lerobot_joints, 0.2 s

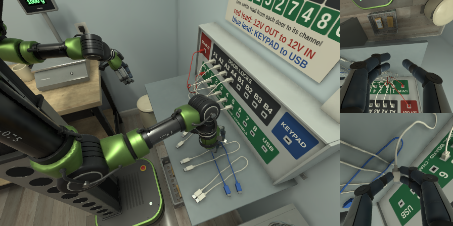R joints -11 -2 96 -19 -91 -32, 532 -158 79, 57 19 -80, 50 70 52, 10, tips 0 -14 145, 12 14 146, -12 14 146. L joints -11 -51 139 -43 -72 -75, 252 259 165, 37 -7 -93, 21 98 1, 24, tips 0 21 146, 12 -20 146, -12 -20 146. Torso joints 822. Base. Camera 267 -428 657, 16 62 -76, 95 -30 -5
{"right_j1.pos": -11.0, "right_j2.pos": -2.3, "right_j3.pos": 96.3, "right_j4.pos": -18.7, "right_j5.pos": -90.6, "right_j6.pos": -32.1, "right_grip.pos": 8, "right_thumb_x.pos": 0.0, "right_thumb_y.pos": -13.6, "right_thumb_z.pos": 145.0, "right_index_x.pos": 11.5, "right_index_y.pos": 14.1, "right_index_z.pos": 146.5, "right_middle_x.pos": -11.5, "right_middle_y.pos": 13.5, "right_middle_z.pos": 146.5, "left_j1.pos": -11.3, "left_j2.pos": -50.6, "left_j3.pos": 139.2, "left_j4.pos": -42.7, "left_j5.pos": -71.6, "left_j6.pos": -74.9, "left_grip.pos": 19, "left_thumb_x.pos": 0.0, "left_thumb_y.pos": 21.2, "left_thumb_z.pos": 145.7, "left_index_x.pos": 11.5, "left_index_y.pos": -20.5, "left_index_z.pos": 146.4, "left_middle_x.pos": -11.5, "left_middle_y.pos": -20.1, "left_middle_z.pos": 146.4, "t1.pos": 822.0, "forward.pos": 0.0, "left.pos": 0.0, "turn_left.pos": 0.0}

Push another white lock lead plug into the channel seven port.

{"right_j1.pos": -14.1, "right_j2.pos": 6.5, "right_j3.pos": 88.0, "right_j4.pos": -30.9, "right_j5.pos": -89.8, "right_j6.pos": -58.2, "right_grip.pos": 0, "right_thumb_x.pos": 0.0, "right_thumb_y.pos": 1.7, "right_thumb_z.pos": 138.6, "right_index_x.pos": 11.5, "right_index_y.pos": 0.4, "right_index_z.pos": 141.4, "right_middle_x.pos": -11.5, "right_middle_y.pos": -1.2, "right_middle_z.pos": 140.5, "left_j1.pos": -11.1, "left_j2.pos": -50.6, "left_j3.pos": 139.2, "left_j4.pos": -42.7, "left_j5.pos": -71.6, "left_j6.pos": -75.0, "left_grip.pos": 19, "left_thumb_x.pos": 0.0, "left_thumb_y.pos": 21.2, "left_thumb_z.pos": 145.7, "left_index_x.pos": 11.5, "left_index_y.pos": -20.3, "left_index_z.pos": 146.3, "left_middle_x.pos": -11.5, "left_middle_y.pos": -20.0, "left_middle_z.pos": 146.5, "t1.pos": 822.0, "forward.pos": -0.1, "left.pos": 0.0, "turn_left.pos": 0.0}
